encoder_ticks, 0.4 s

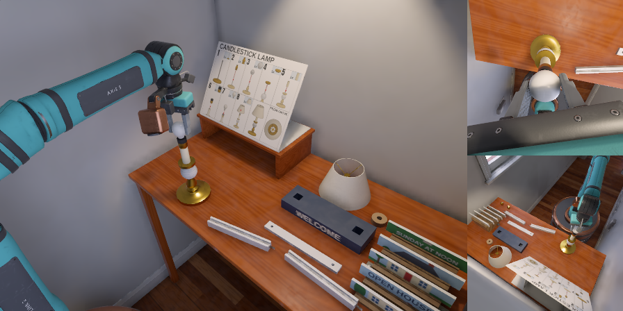R joints -5 -3 95 0 88 166, 620 53 279, 0 0 -100, 32 -95 0, 46. Base. Camera 99 -639 816, 58 53 -61, 63 -78 -8
1986,2010,3130,2049,3052,3942,46,0,0,2048

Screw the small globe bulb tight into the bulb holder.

1984,2010,3130,2044,3050,3938,57,0,0,2048
